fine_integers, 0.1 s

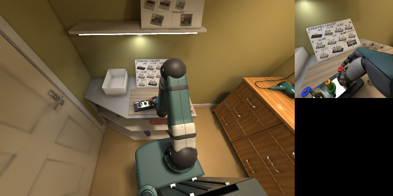R 542 8 108, 62 51 -60, 64 -77 0, 12, tips 15 27 124, 16 64 126, 6 44 63. Base. Head -12 52. Camera 14 157 821, 61 -13 -78, -21 -98 0
54233,772,10824,-24108,-8740,-12141,1164,1463,2727,12384,1556,6369,12568,649,4413,6346,0,0,0,-2110,9003

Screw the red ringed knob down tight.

54237,780,10822,-24113,-8738,-12143,1366,1462,2683,12385,1454,6664,12521,649,4363,6646,2,0,0,-2110,9003
